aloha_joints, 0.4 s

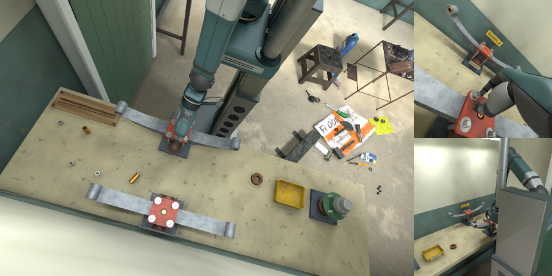R joints -79 45 131 -33 0, 131 438 144, 0 0 -100, 19 98 0, 11, tips 16 29 124, 15 66 126, 7 43 74. Torso joints 824. Base. Camera 112 741 866, -9 -41 -91, -95 -24 21
[-1.378, 0.780, 2.287, -0.574, -0.001, 0.11, 0.016, 0.029, 0.124, 0.015, 0.066, 0.126, 0.007, 0.043, 0.074, 0.824, 0.000, 0.000, 0.000]

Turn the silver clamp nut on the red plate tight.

[-1.433, 0.783, 2.267, -0.554, -0.001, 0.10, 0.015, 0.029, 0.124, 0.015, 0.064, 0.126, 0.007, 0.043, 0.074, 0.824, 0.000, 0.000, -0.001]
